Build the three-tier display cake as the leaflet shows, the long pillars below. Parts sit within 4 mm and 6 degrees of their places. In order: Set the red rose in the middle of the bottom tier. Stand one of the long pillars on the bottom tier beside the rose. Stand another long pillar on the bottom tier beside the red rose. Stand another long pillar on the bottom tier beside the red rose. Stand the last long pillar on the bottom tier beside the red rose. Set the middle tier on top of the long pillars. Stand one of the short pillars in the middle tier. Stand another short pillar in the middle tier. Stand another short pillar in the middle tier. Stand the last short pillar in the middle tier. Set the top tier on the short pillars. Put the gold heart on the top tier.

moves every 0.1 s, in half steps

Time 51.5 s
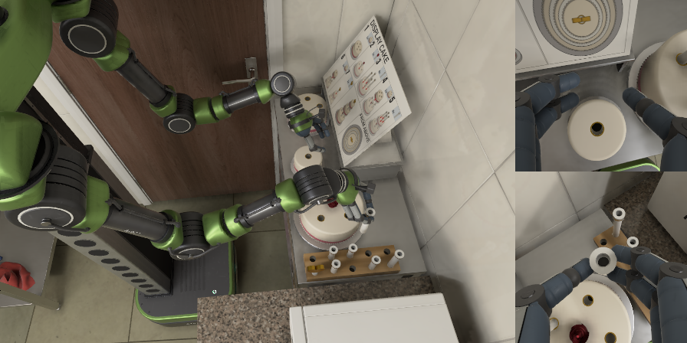C559 R554728355558578475460500408013t500485644i512518646m488513645e438717337 L536749426561578487479500402043t500531645i512471647m488470647e421721442

R371490556500454500500
R373502556500454502500
R379510552500456502500
R402520541500464502500
R428528530500474500500
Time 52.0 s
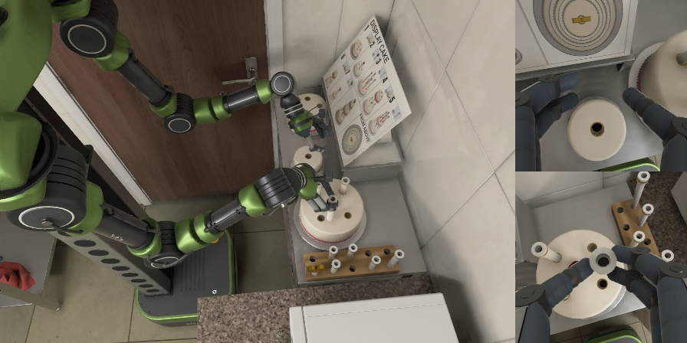C559 R532730365562578492488500401013t500485644i512518646m488513645e420723334 L536749426561578487479500402043t500531645i512471647m488470647e421721442

R457524518
Rt500512496i500485495m500494498
Rt500511496i500486495m500495498
R496502500502498502500
hold
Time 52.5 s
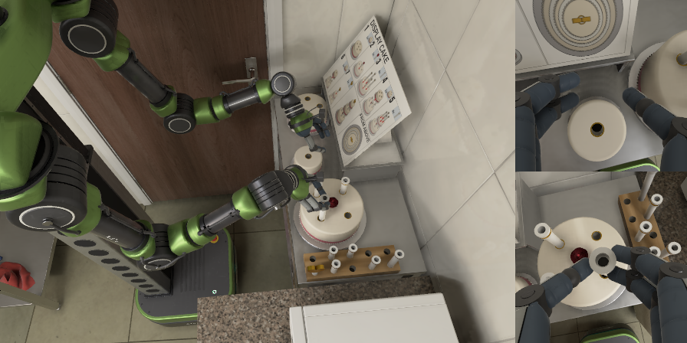C559 R528732367563578495493500400014t500484644i512518646m488513645e415725333 L536749427561578487479500402043t500531645i512471647m488470647e421721442

hold
R498498500500500500500
hold
R498504502502500500500
R498512504504500502500
R498522504
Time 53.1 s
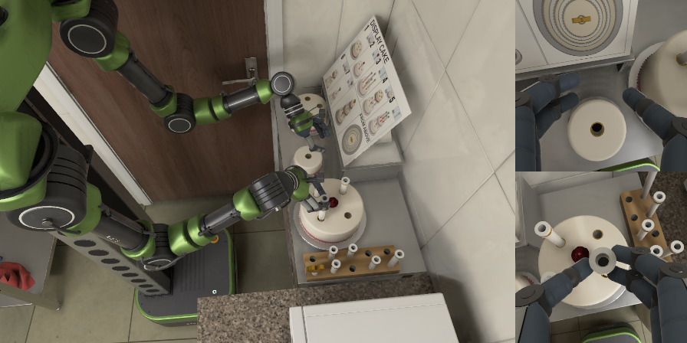C559 R528733367562579496493501400014t500484644i512518646m488513645e415725333 L536749426561578487479500402043t500531645i512471647m488470647e421721442

R498534502
R498552500
R498570500
R496578500
R496574500
